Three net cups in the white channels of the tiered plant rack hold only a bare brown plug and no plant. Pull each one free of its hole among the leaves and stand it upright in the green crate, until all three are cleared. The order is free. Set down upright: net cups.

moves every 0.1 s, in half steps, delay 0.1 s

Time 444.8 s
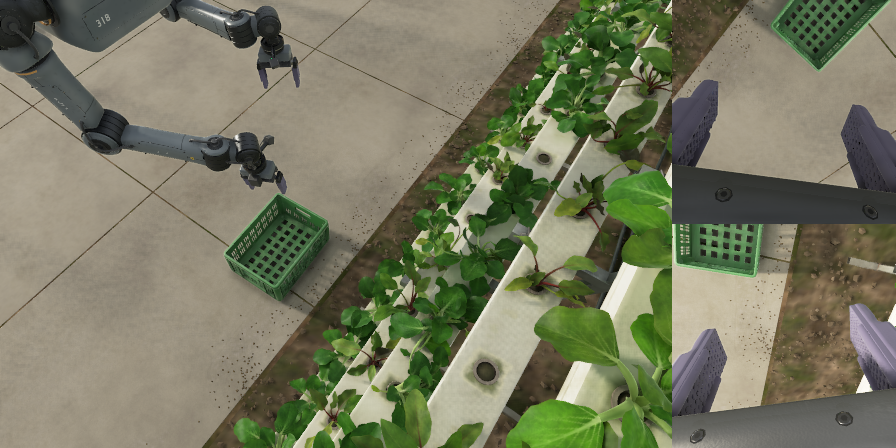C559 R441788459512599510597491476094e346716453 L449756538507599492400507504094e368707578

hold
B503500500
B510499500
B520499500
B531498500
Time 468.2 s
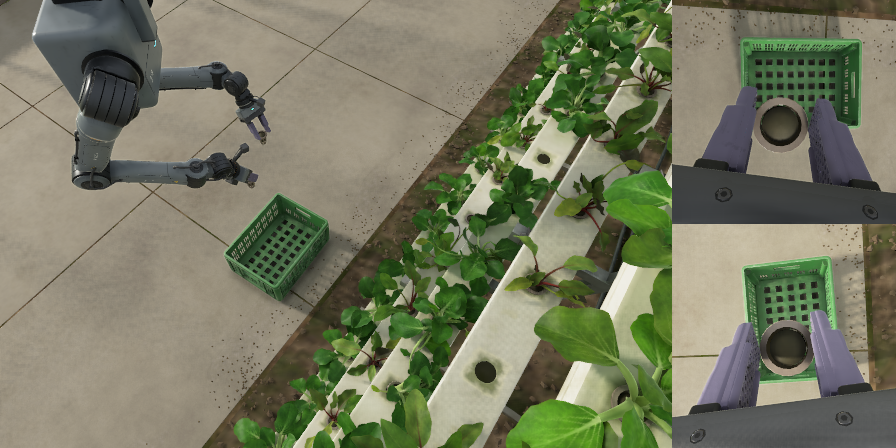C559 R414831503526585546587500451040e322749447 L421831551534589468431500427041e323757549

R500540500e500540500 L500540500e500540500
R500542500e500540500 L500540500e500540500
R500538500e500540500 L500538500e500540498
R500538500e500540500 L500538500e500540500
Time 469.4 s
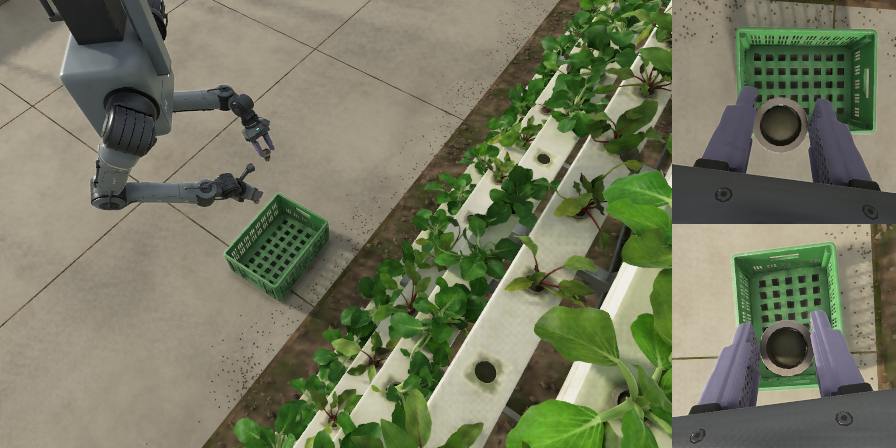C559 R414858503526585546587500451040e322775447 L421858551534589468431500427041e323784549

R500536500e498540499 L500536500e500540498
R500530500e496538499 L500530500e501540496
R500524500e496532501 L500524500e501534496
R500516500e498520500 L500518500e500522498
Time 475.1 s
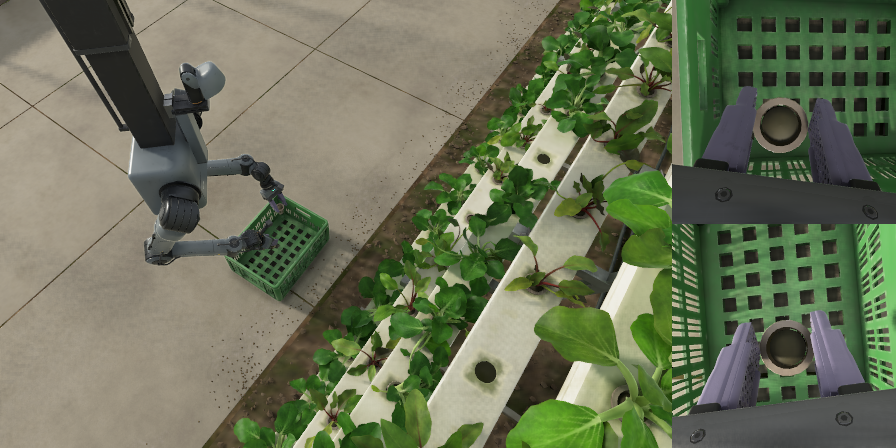C559 R415957505526585546587500451040e325873448 L423956547533589468431500427041e324880549

R509592512e553526506 L513588468
R504596507e556524501 L508596482
R500594502e556522503 L503598495
R500588498 L500592500
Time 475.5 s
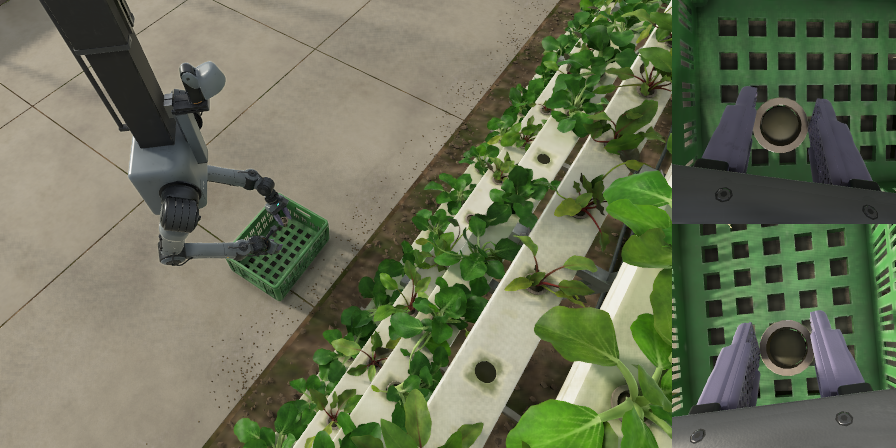C559 R417977509526585546587500451040e337879450 L426975540533589468431500427041e331882552

R500578498 L500582502
R498566500 L500570500
R500558500 L500562500
R500546498 L498550500
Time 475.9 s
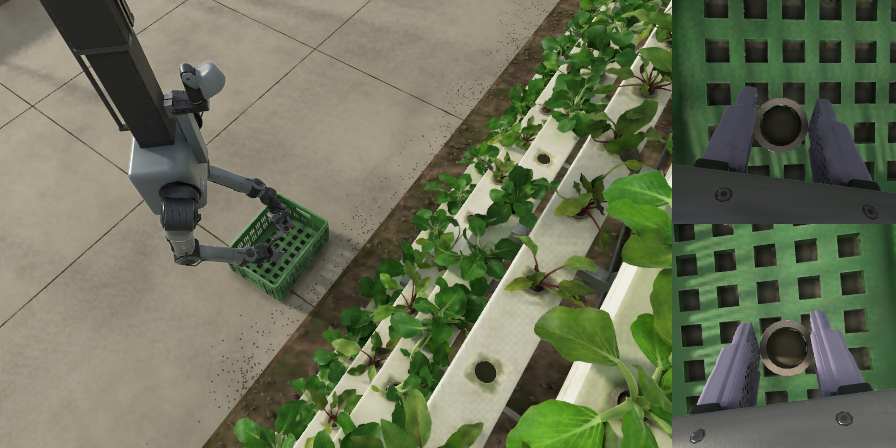C559 R417994508526585546587500451040e349882452 L426994540534589468431500427041e342885555

R500536498 L498538500
R498524500 L498526500
R498514500 L500516500
R498508500
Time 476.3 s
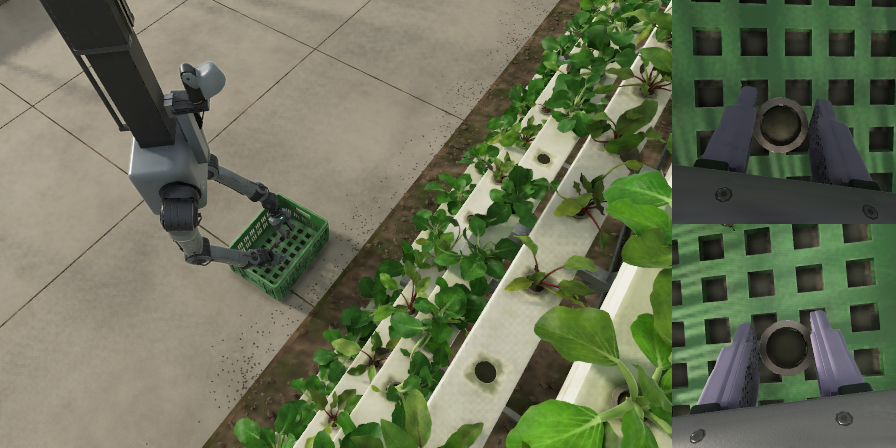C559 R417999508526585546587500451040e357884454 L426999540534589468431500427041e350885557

L500502500
hold
hold
hold
R500504500 L500504500
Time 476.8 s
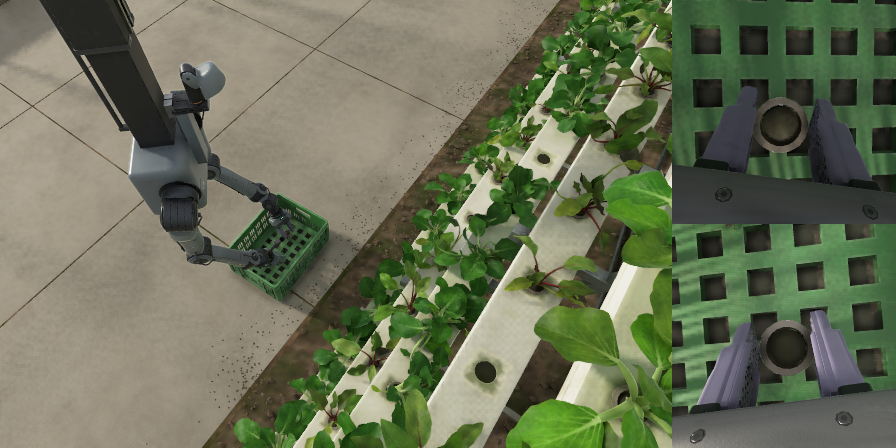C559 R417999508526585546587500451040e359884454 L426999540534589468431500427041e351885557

R500510500 L500510500
R500500500 L500500500
R500500498
hold
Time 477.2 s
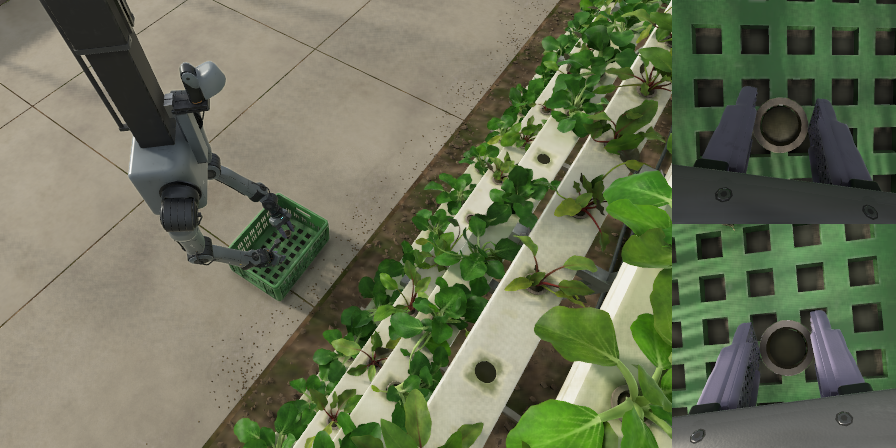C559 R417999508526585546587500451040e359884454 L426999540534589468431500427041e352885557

hold
hold
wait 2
R500502500
R500508498
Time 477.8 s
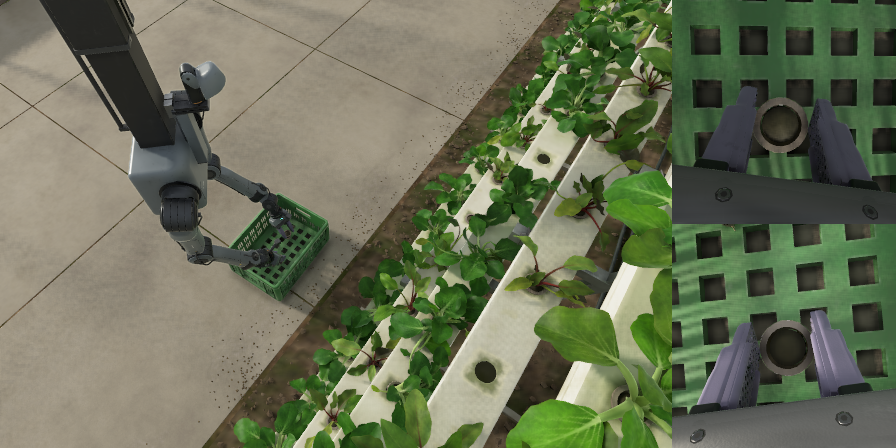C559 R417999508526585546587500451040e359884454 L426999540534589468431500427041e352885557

R500512498
R500500500
hold
hold
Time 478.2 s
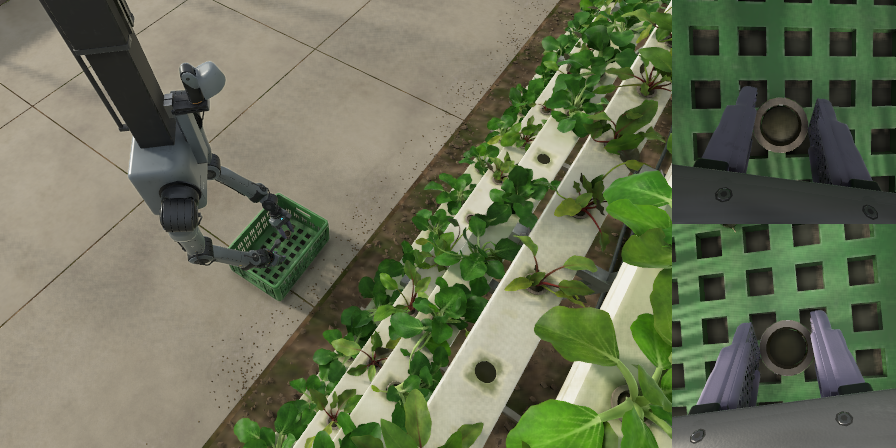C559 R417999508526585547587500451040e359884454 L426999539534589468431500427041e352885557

hold
hold
hold
R500500498500500500517 L500500500500500500516
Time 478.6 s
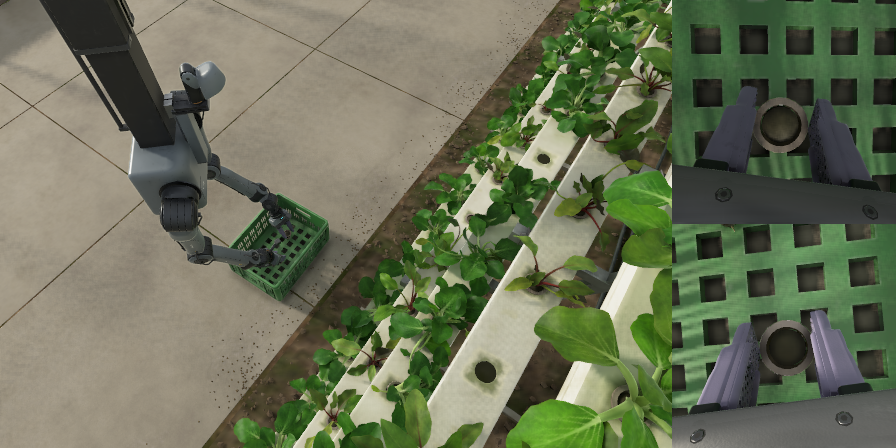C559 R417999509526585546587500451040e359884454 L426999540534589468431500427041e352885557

L500500500
hold
hold
hold
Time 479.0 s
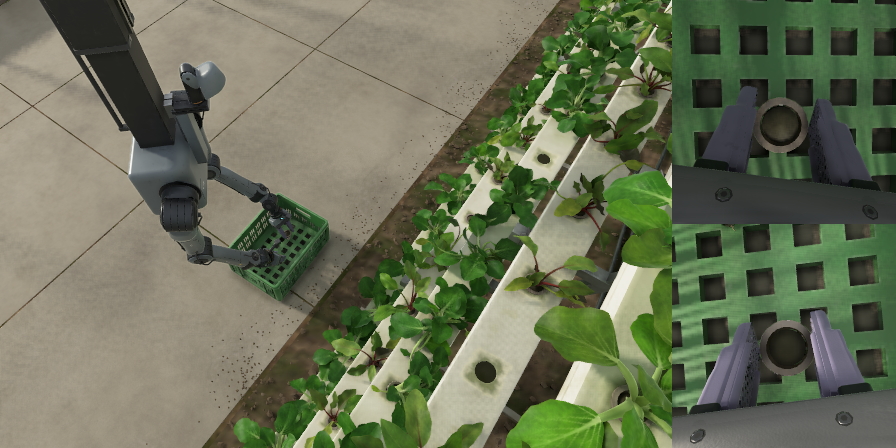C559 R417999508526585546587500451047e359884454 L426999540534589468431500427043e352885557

hold
hold
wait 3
R500482500 L500482500
R500462500 L500460500
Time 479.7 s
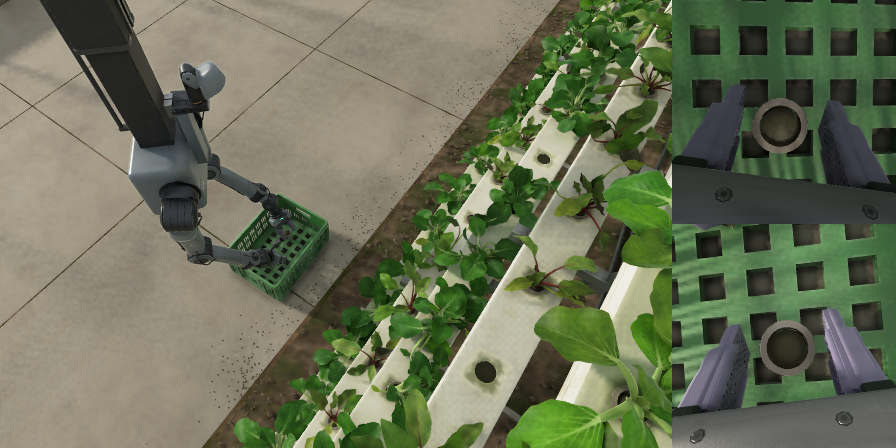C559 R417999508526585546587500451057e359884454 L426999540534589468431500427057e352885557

R498442500 L498436499
R496426499 L496418499
R498410500e428480490 L498404500e434488481
R502402500e432478489 L502396501e441488483
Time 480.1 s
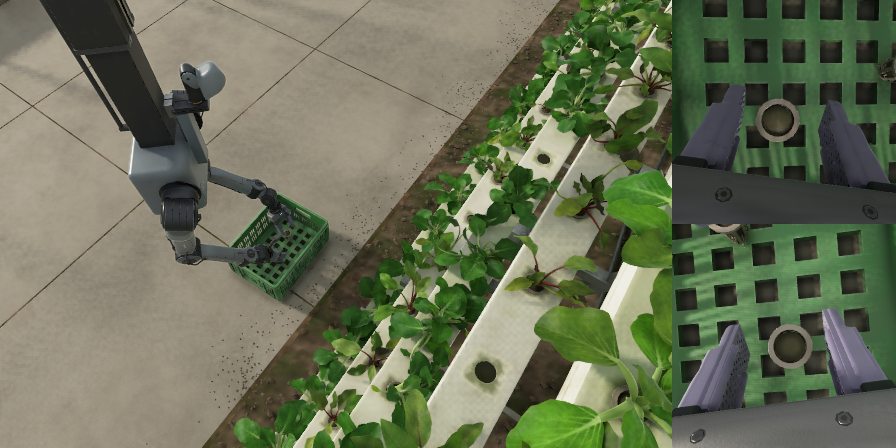C559 R417992508526585546587500451057e346882453 L426991540533589468431500427057e339884553

R504398501e439478492 L507394504e452488480
R504398501e446478490 L514394509e468490479
R502404501e457482483 L528402524e494494483
R500410502e466484485 L540412540502498500500
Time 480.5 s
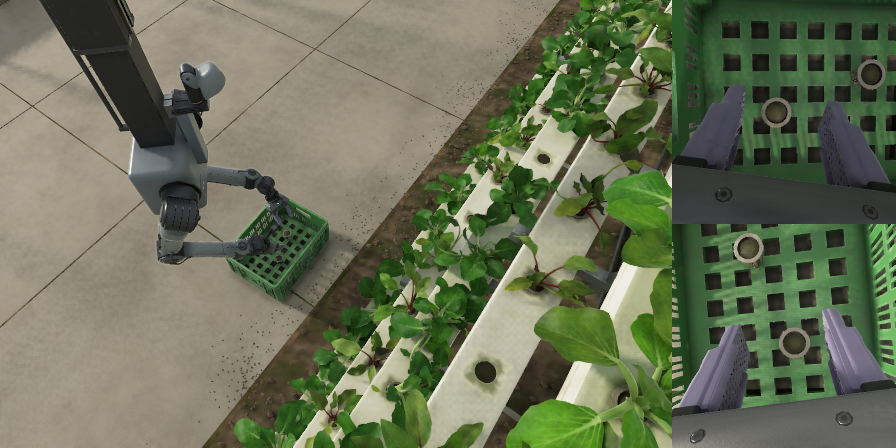C559 R417970508526585546587500451057e332877451 L427968541534589468431500427057e329882549

R502426501 L556424555508492498500
R502442501 L564438565514488497500
R503460503 L568448572518486496500
R500476502 L569452576519484495500
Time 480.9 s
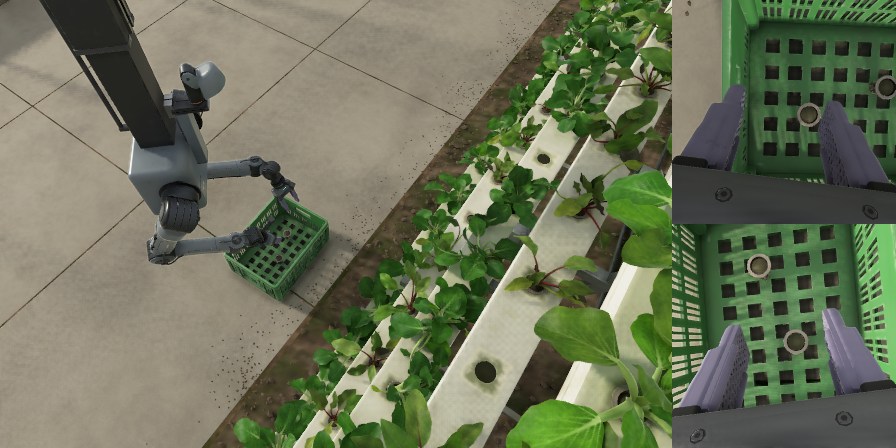C559 R417953508526585546587500451057e326874449 L438951552536590475435505424057e334883548

R500490502 L569450576519482495500e536510539
L567446575519482495500
L564442571515482494500e540506538
R500500500 L560438570513480493500e541504536
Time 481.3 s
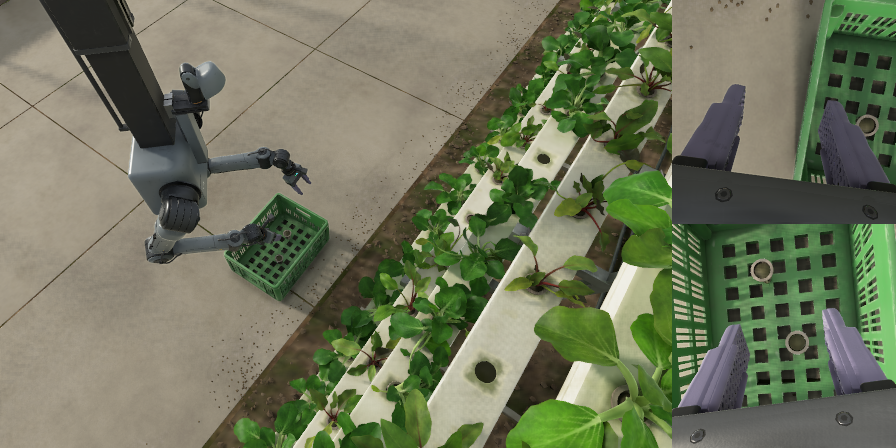C559 R417950508526585546587500451057e325873449 L453939569541591494446519418057e342885557

L557434567511478493500e540502546
L555430567511478493500
L551424568510478491500
L548422565510480491500e545494551
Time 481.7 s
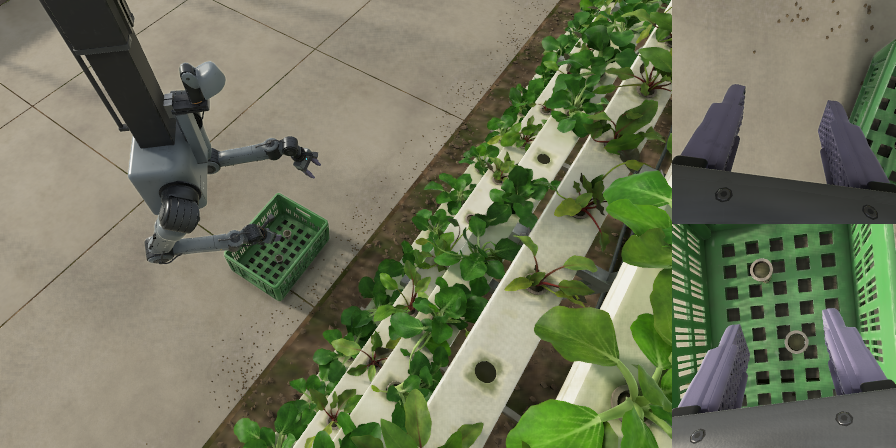C559 R417950508526585546587500451057e325873449 L466925584545589508461528413057e352885567

L545420561506480492500
L542418558502478491500
L537414555500478490500
L533412554500478490500
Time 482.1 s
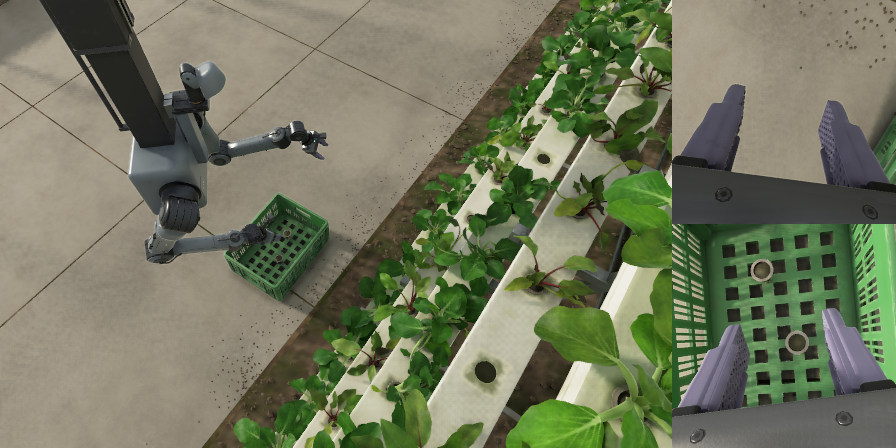C559 R417950508526585546587500451057e325873449 L476907598549585520477534409057e362884576

L529408553502478489500
L526406551499478488500
L523404548495480487500
L520402543493482487500
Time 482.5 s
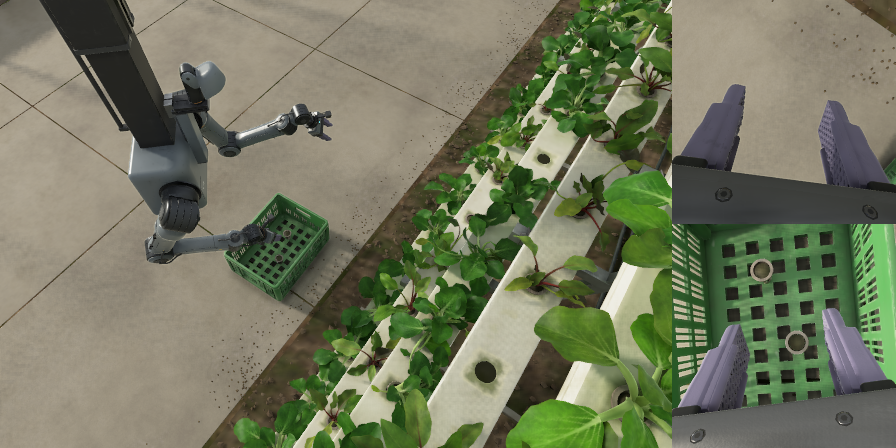C559 R417950508526585546587500451057e325873449 L483887609552581528496535406057e373880585

L517402539491484488500
L513400538491484486500
L508398533491482486500
L503396532491484486500
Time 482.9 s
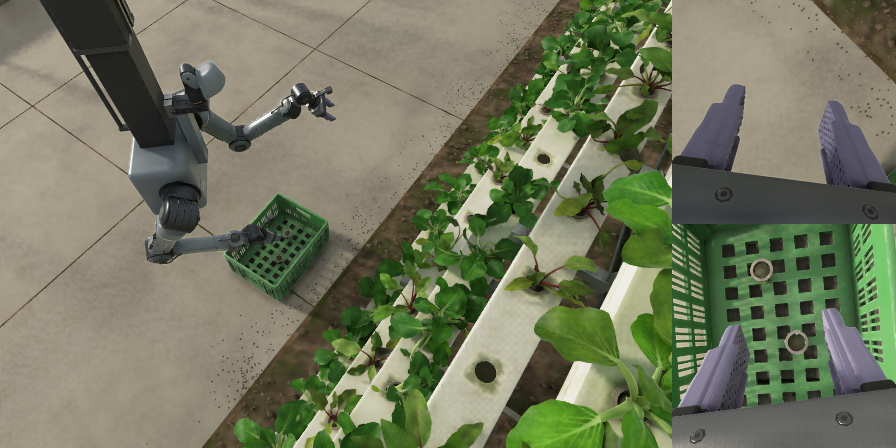C559 R417950508526585546587500451057e325873449 L486865618556577530512528405057e384875588

L499396529488486484500
L495394524486488483500
L492394520483490481500
L488396519484490483500
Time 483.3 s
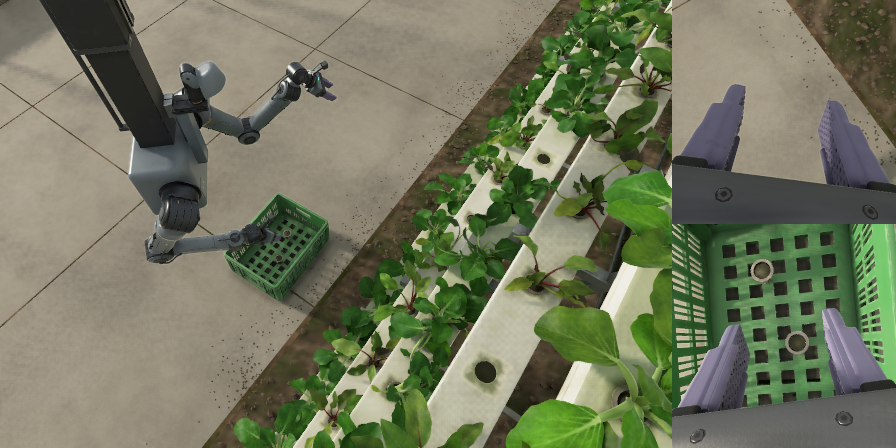C559 R417950508526585546587500451057e325873449 L486841625562573529525517405057e394867592

L485398516486492485500
L485404516489494486500
L486420511492496492500
L488436509497496497500
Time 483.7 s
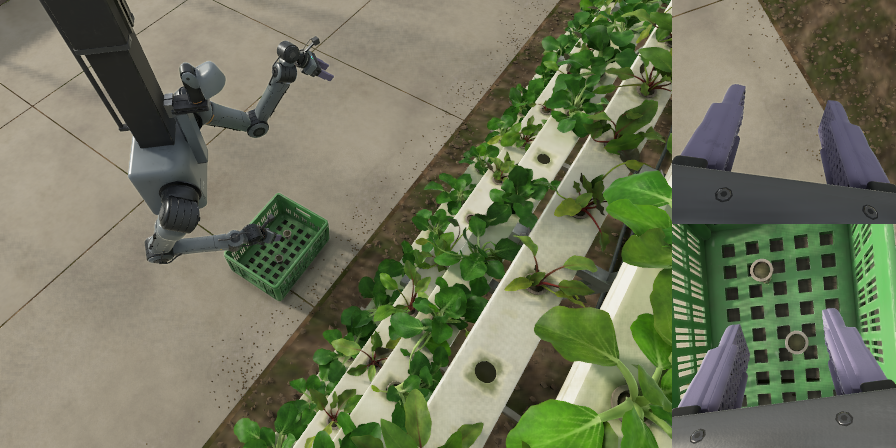C559 R417950508526585546587500451057e325873449 L483819628569568525532503405057e404858595

L491454506500498498500e519474512
L495470503
hold
L498498500
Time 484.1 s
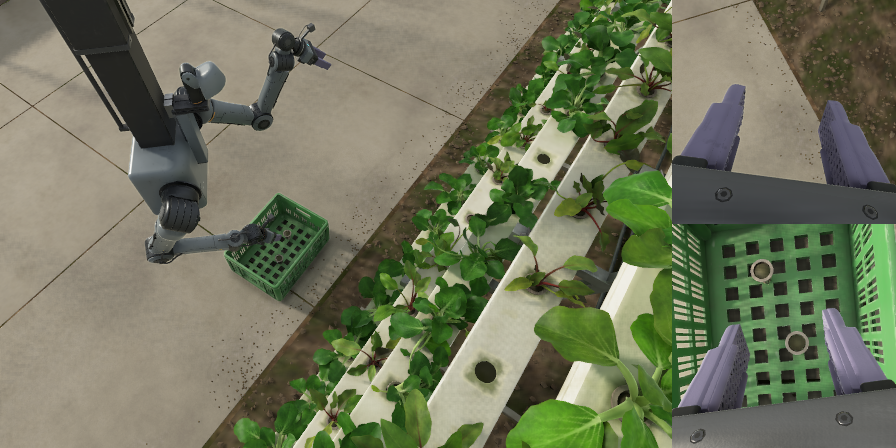C559 R417950508526585546587500451057e325873449 L481808630570567525534500406057e409852598

hold
L500500500
hold
Re508506480
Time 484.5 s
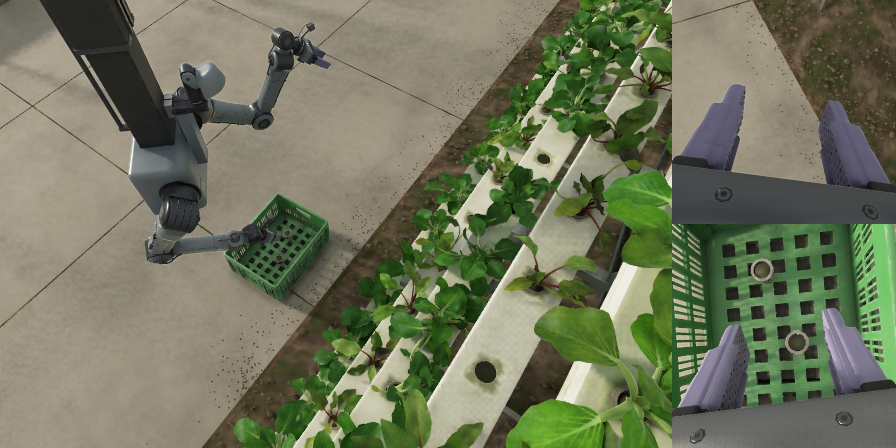C559 R417950508526585546587500451057e325873449 L481807630570567525534500406057e409852598

Re511508469
hold
hold
hold
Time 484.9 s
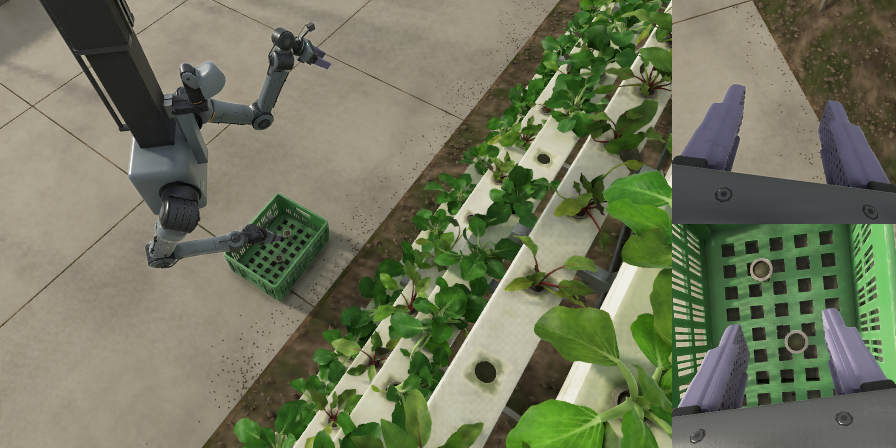C559 R417950508526585546587500451057e326874445 L481807630570567525534500406057e409851598

hold
hold
hold
B501500498
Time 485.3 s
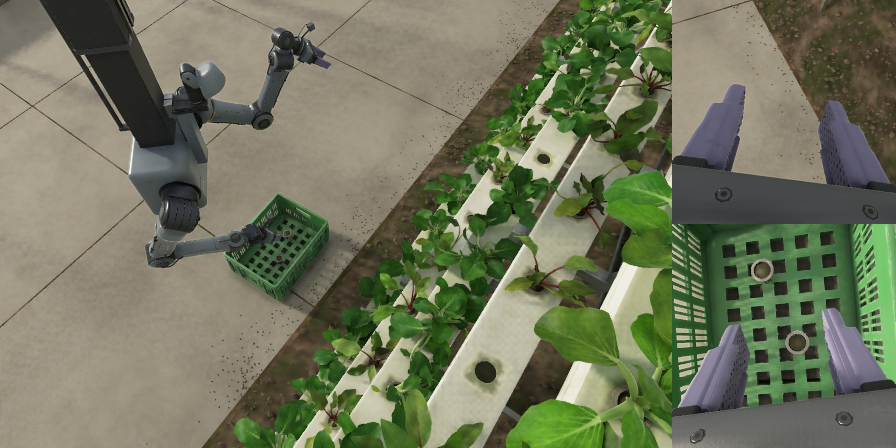C559 R417950508526585546587500451057e326874446 L481807630570567525534500406057e409852598

B503499492
B506498481
B509498470
B513497459
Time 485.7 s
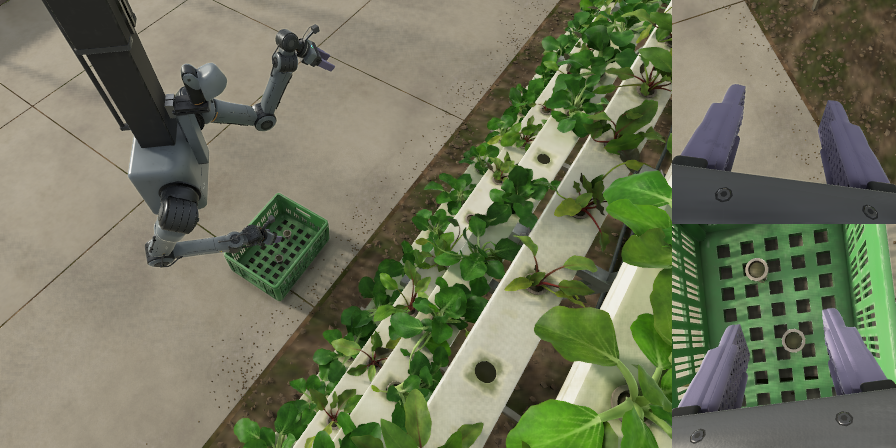C559 R419950506528585545585500448057e326874446 L487807625571567522530501405057e413852596

B516495450
B519494442
B521494435
B522494429
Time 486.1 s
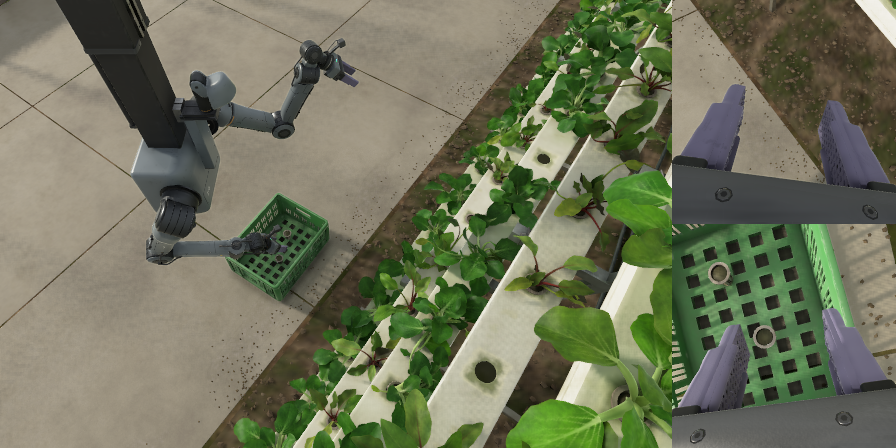C559 R427950493535585540576500435057e325874449 L514807599573567511514501401057e433851585

B523493425
B524492424
B524492423
B524493424
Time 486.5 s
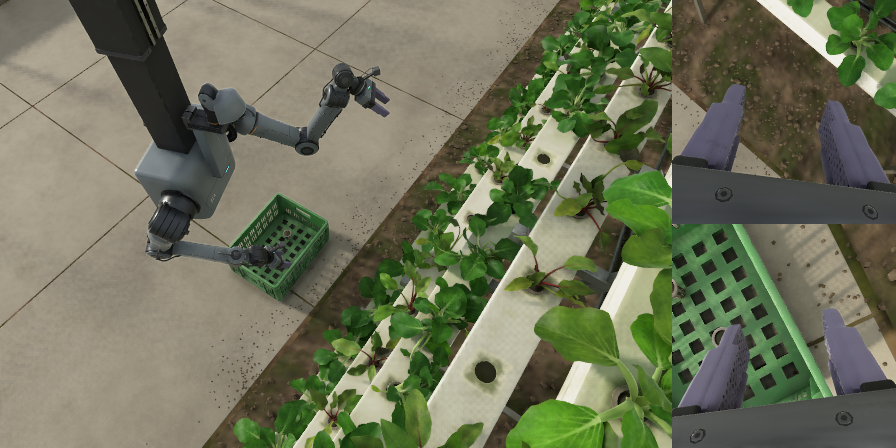C559 R434950474543585531559500419057e325874454 L543807557574567494491501400057e461851562

B523493427
B522493431
B520494436
B518495444
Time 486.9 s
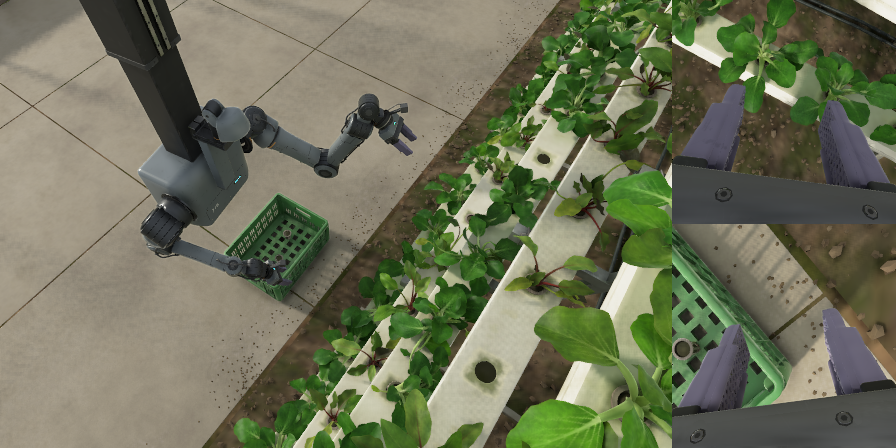C559 R436950453549585521539500408057e325874459 L561807511571567477469501405057e482851533

B515496453
B512497462
B509498472
B505498483
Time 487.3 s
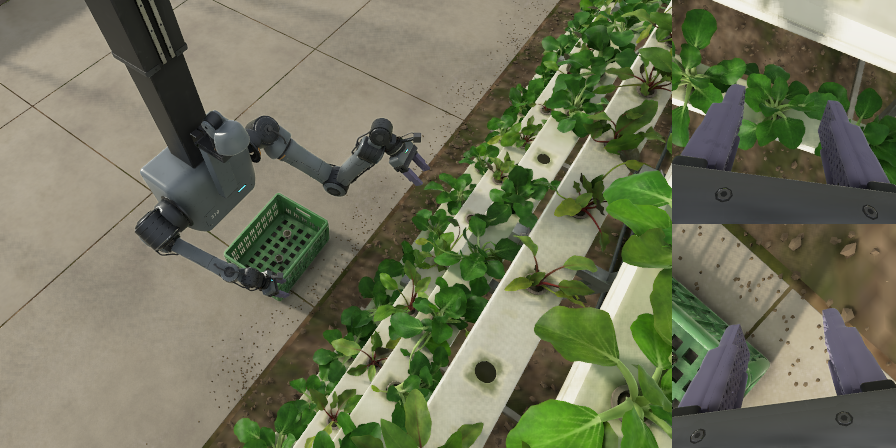C559 R435949441551585514526500404057e326874462 L566807481567567468456501410057e492851512

hold
hold
hold
hold
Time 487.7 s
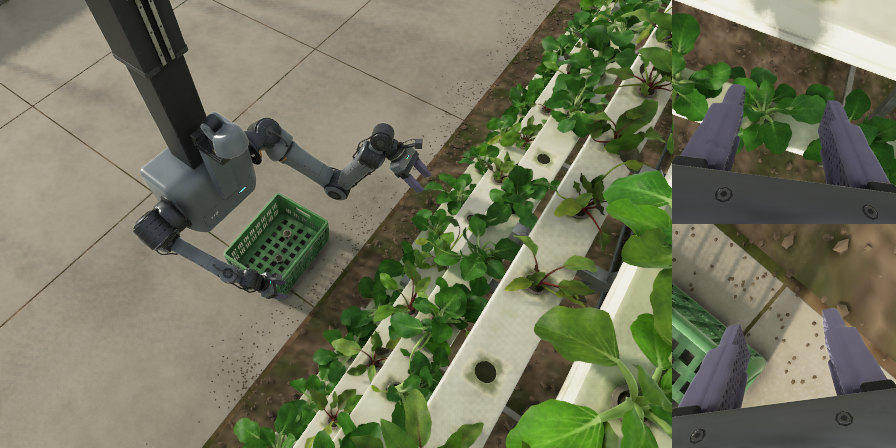C559 R434950440551585513525500403057e326874462 L566807477566567467455500411057e494851507

hold
hold
hold
hold
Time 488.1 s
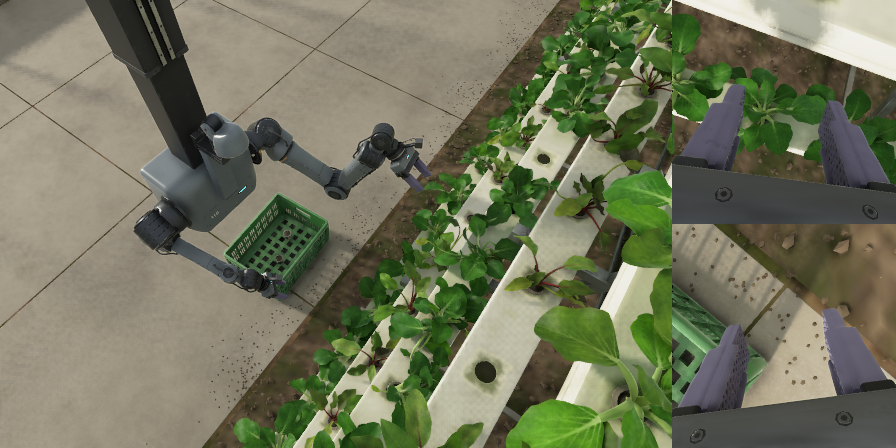C559 R435950439552585513525500403057e326874462 L567807477566567467455500411057e494852507

hold
hold
L516496488
L531494476
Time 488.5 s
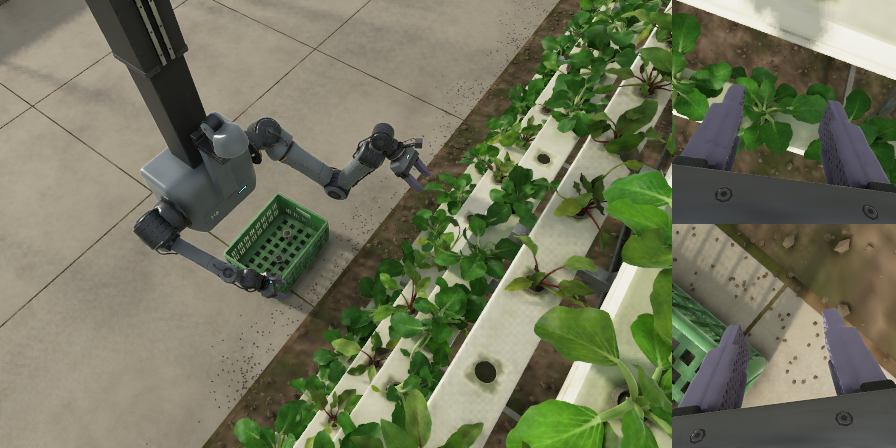C559 R434950440552585513525500403057e326874462 L567807477566567467455500411057e494852507

L549492462503500503500
L563488452506500507500
L576484445509500510500
L581486440509500512500
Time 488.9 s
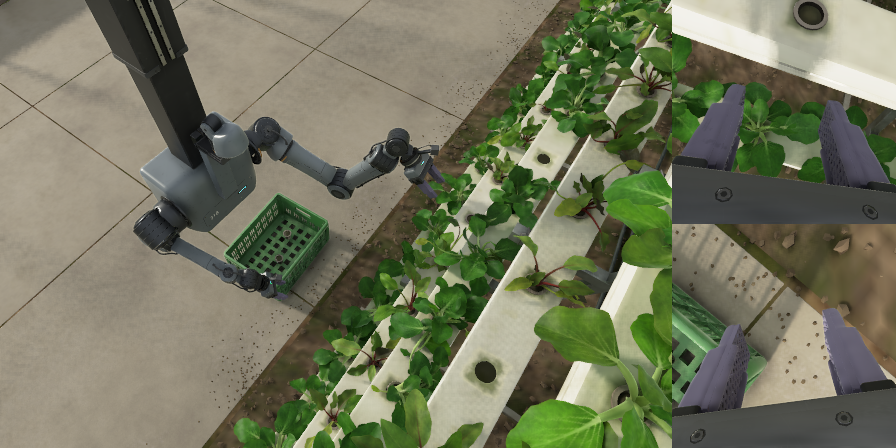C559 R434950440552585513524500403057e326874462 L579805468564571469455501411057e498844503

L582486438509500512500
L582490438511500512500
L578506445509500510500e516392461
L569524451506500507500e504408462
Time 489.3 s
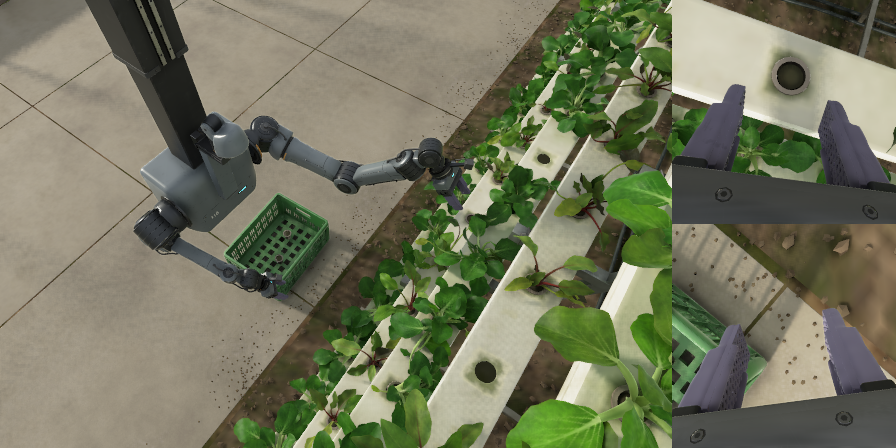C559 R435950440552585513524500403057e326874462 L597803454556579475454504411057e504823494

L550540466
L528546479
L515540492
L506528499
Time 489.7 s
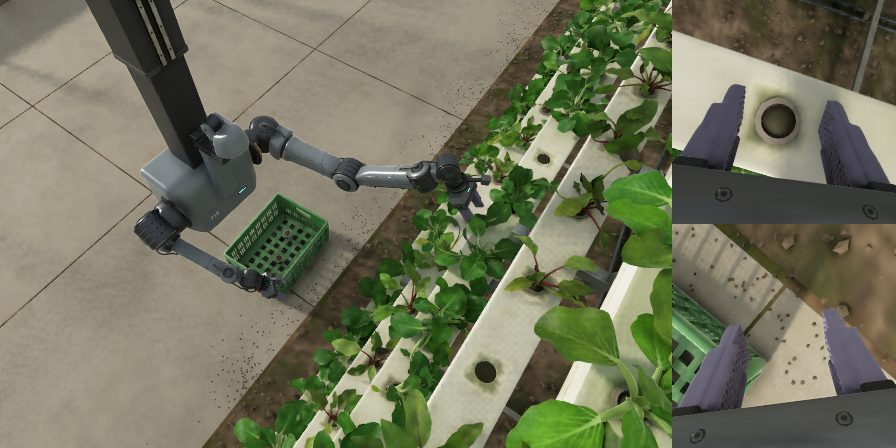C559 R435950439552585513525500403057e326874462 L606812448554581476454504411057e504811488

hold
L501502498
hold
hold
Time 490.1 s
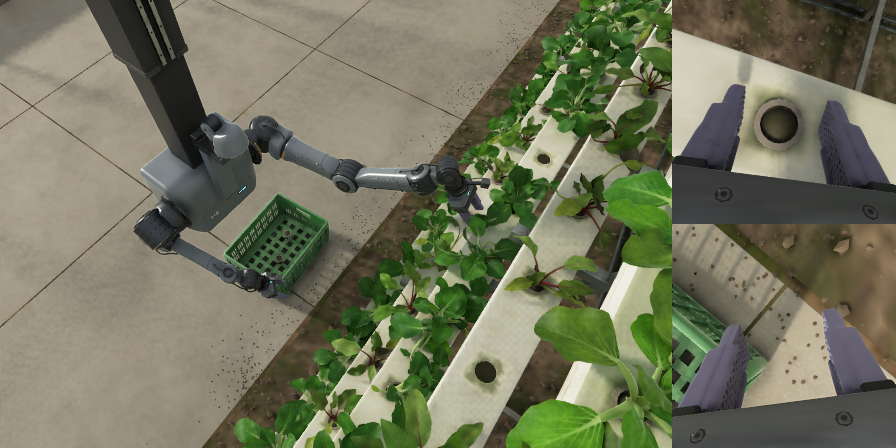C559 R435950440552585513524500403057e326874462 L607814447554580476454504411057e504812488

hold
L500506500
L502510500
L502512500
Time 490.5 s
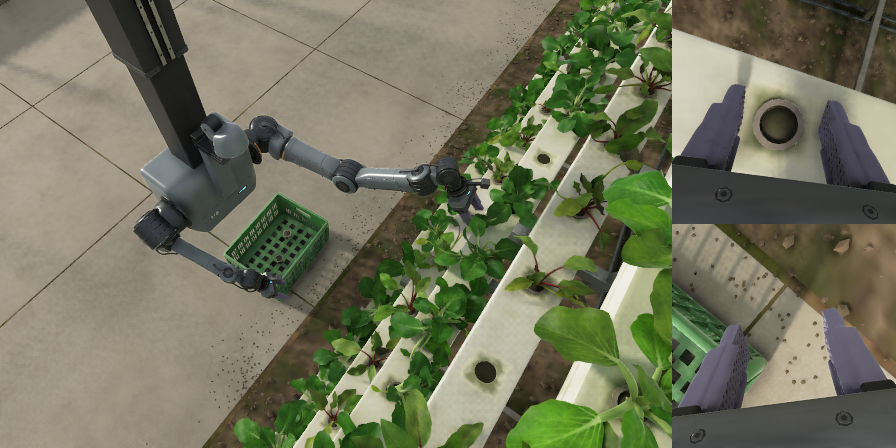C559 R434950440552585513524500403057e326874462 L607815447554580476454504411057e504813488

L502512500
L502512500
L500510500
L500510500
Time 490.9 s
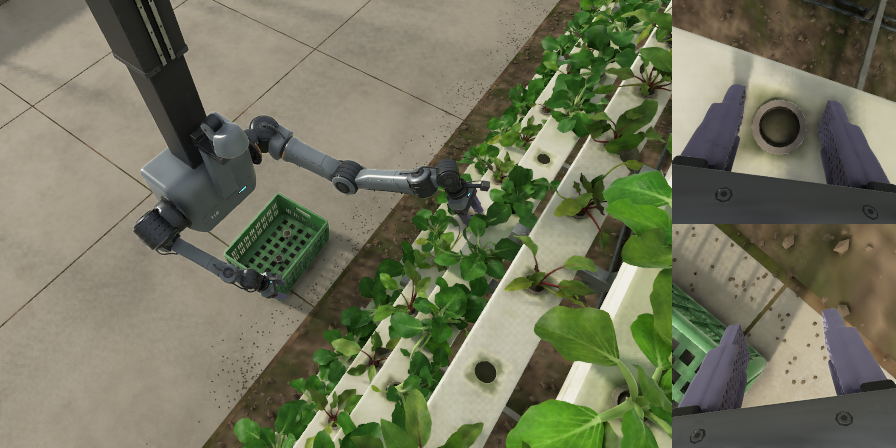C559 R434950440552585513524500403057e326874462 L607818447554580476454504411057e503814488

L502508500
L500500500
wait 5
L500500500500500500480
hold
hold
hold
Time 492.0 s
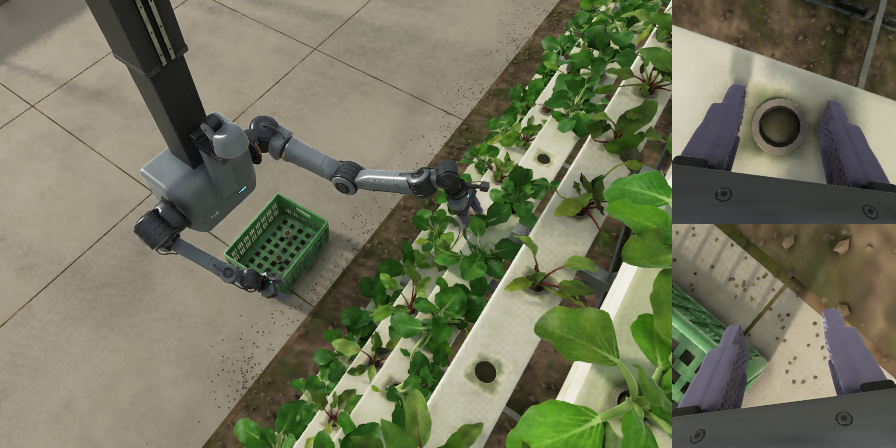C559 R434950440552585513524500403057e326874462 L607818447554580476454504411057e503815488

hold
hold
hold
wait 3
Le504506507
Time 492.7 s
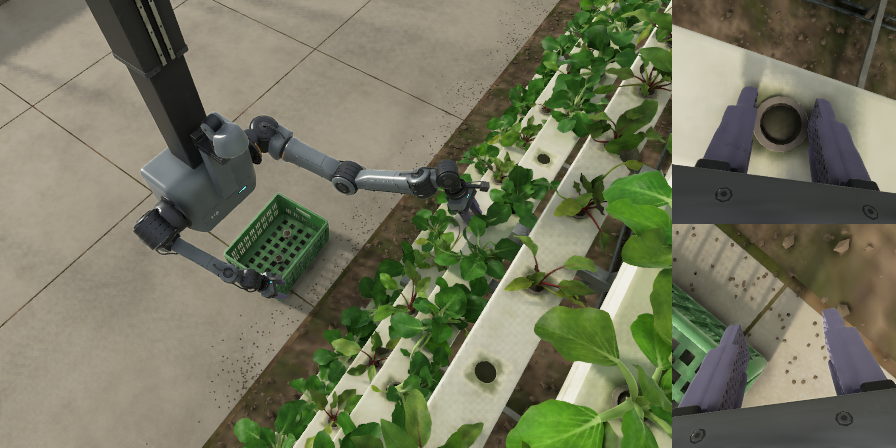C559 R434950440552585513524500403057e326874462 L607818447554580476454504411040e503815488

L500496500
L500480500
L500460498
L500434498
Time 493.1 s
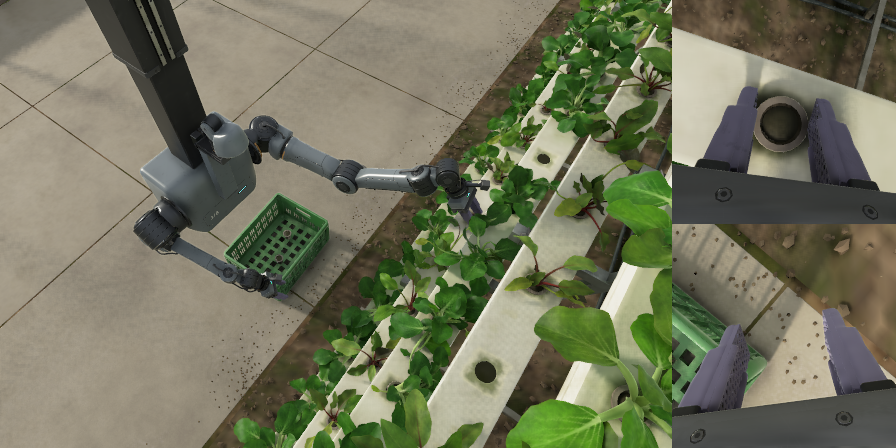C559 R434950440552585513524500403057e326874462 L607815447554580476454505411040e504814489

L496416501
L475418516
L450436534498498499500
L433468548497500495500
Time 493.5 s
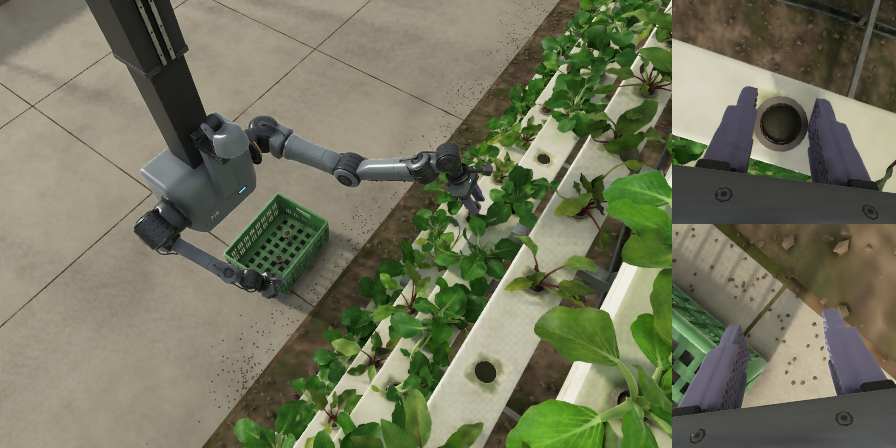C559 R435950439552585513524500403057e326874462 L603798449555580476455504411040e505805489

L423496557494500493500e499604541
L416510561492500492500
L415512565491500488500
L414522561490502484500
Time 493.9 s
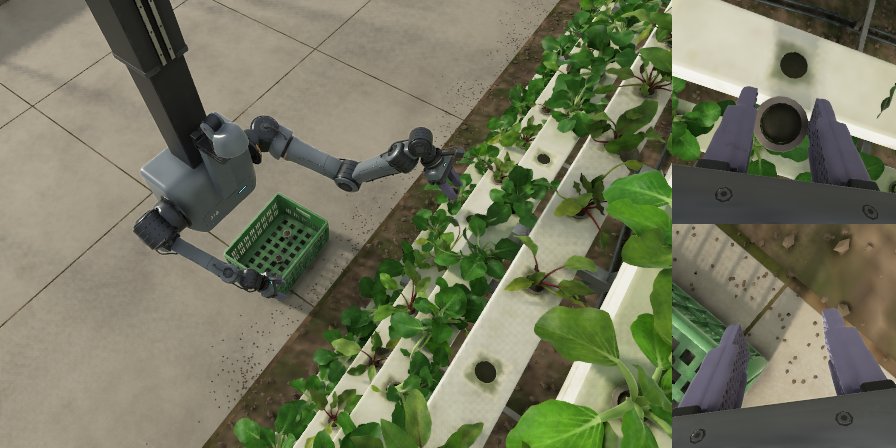C559 R434950440551585513525500403057e326874462 L586796462560575472455503411040e505824497

L417534558490502482500
L423554549490500484500
L429572541494502485500
L443590528503504487500
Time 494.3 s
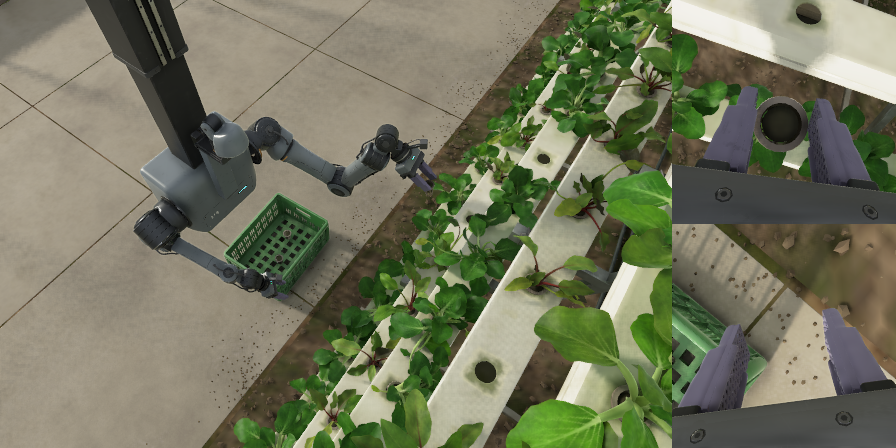C559 R435950440551585513525500403057e326874462 L569805473569563466455502411040e497847507

L457602516512506489500
L469608507518508490500
L474610502524510490500
L471608501529510493500
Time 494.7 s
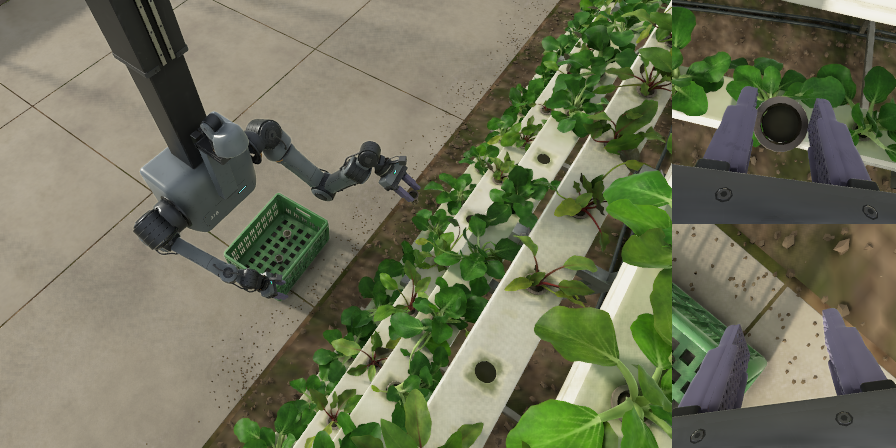C559 R434950440551585513525500403057e326874462 L560827476573560468450515414040e480867516

L469608501531510493500
L466608502529512493500
L461604501528514496500
L454602498526516496500
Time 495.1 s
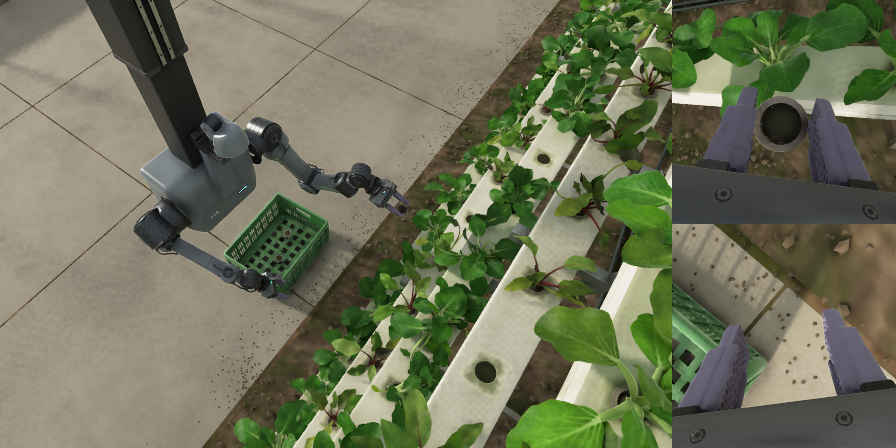C559 R434950440551585513525500403057e326874462 L553851477574563476445536425040e466877531

L449600500523518495500
L442594499518522498500
L436592498515524501500e377530502
L430590498511524502500e355526476
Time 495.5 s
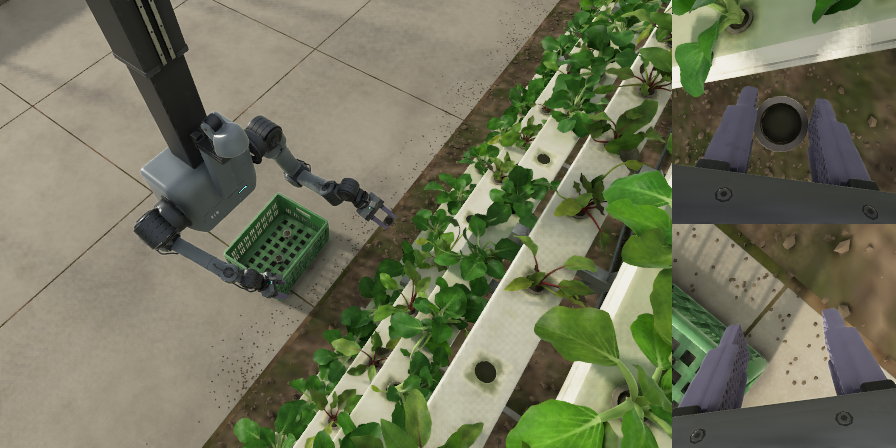C559 R435950440552585513525500403057e326874462 L541872477572565475436549441040e449881543

L427590503509524504500e340516447
L425586505505522505500e340500429
L426584507506522507500e360484436
L425584511504520509500e395476473
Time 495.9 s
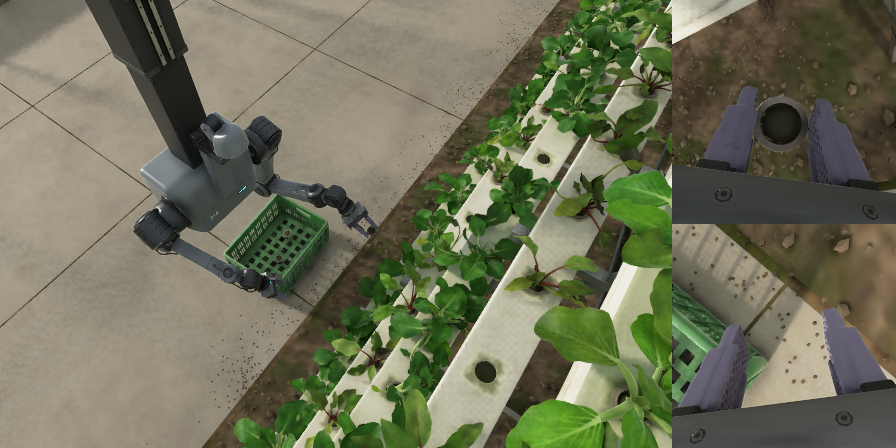C559 R434950439551585513525500403057e326874462 L525892477565568467425550456040e415884534

L424582516500520510500e428476519
L421580523497518513500e450478549
L418578525496514517500e456476547
L416576526494510518500e455474535
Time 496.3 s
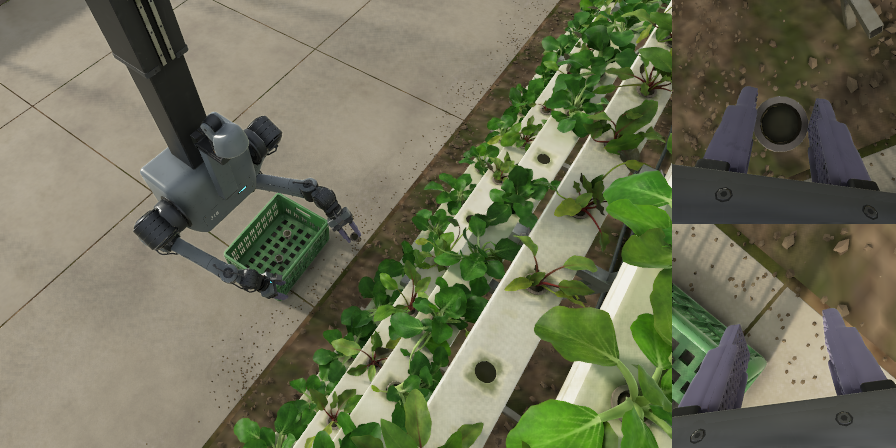C559 R435950440552585513525500403057e326874462 L507910481554574459416543468040e397879535

L416574526492506520500e453474529
L417570530492502520500e457472528
L418566536492500520500e462468542
L415564542490500521500e466466547
